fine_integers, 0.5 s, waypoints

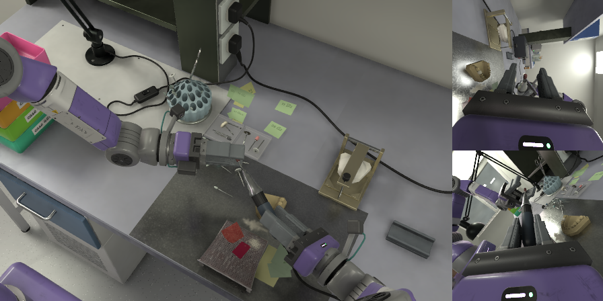R 457 -176 133, 29 96 -3, 78 -25 -57, 29. L 523 -60 171, 43 -90 -8, -25 -20 95, 44. Camera 55 -315 950, 49 30 -82, 50 -86 -1
45688,-17646,13316,-15929,-5502,-9619,2881,52289,-5967,17072,16785,1108,5845,4428

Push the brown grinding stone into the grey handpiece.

45689,-17635,13354,-15906,-5491,-9630,143,52114,-7068,16912,15984,-2638,4480,4428
